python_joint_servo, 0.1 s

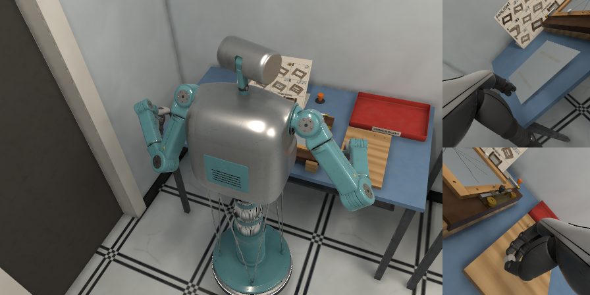R joints -31 44 13 121 42 -50 2, 316 -376 102, 0 1 -100, 98 19 0, 7, tips 15 33 124, 25 56 126, 6 55 125. L joints -33 9 71 130 66 -89 -38, 151 490 196, 0 0 -100, -100 0 0, 96, tips 15 12 123, 21 -106 124, 4 -106 125. Torso joints 426. Base. Camera -904 -436 1401, 60 36 -72, 42 -90 -9
right.servo_j([-0.545, 0.762, 0.219, 2.109, 0.732, -0.865, 0.043])
right.gripper.move(0.007)
right.move_thumb(0.015, 0.033, 0.124)
right.move_index(0.025, 0.056, 0.126)
right.move_middle(0.006, 0.055, 0.125)
left.servo_j([-0.571, 0.151, 1.236, 2.270, 1.159, -1.553, -0.666])
left.gripper.move(0.096)
left.move_thumb(0.015, 0.012, 0.123)
left.move_index(0.021, -0.106, 0.124)
left.move_middle(0.004, -0.106, 0.125)
torso.move(0.426)
base.move(0.000, 0.000, 0.000)

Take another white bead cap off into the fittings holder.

right.servo_j([-0.519, 0.652, 0.210, 2.031, 0.592, -0.849, 0.110])
right.gripper.move(0.000)
right.move_thumb(0.018, 0.050, 0.118)
right.move_index(0.022, 0.044, 0.121)
right.move_middle(0.005, 0.049, 0.122)
left.servo_j([-0.570, 0.151, 1.235, 2.270, 1.158, -1.553, -0.666])
